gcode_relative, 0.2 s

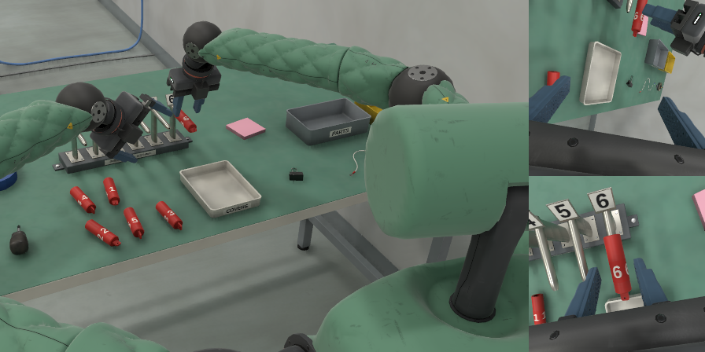R 1098 28 142, 34 7 -94, 20 -98 0, 42. L 895 158 199, 47 -65 -60, 12 -63 77, 110. Camera -316 383 911, 78 -31 -54, -32 -94 8

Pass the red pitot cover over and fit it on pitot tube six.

T1 G91 G1 X-29.3 Y-5.9 Z22.8 A-0.2 B-0.2 C0.0 S49.2
T2 G91 G1 X-0.4 Y0.0 Z0.4
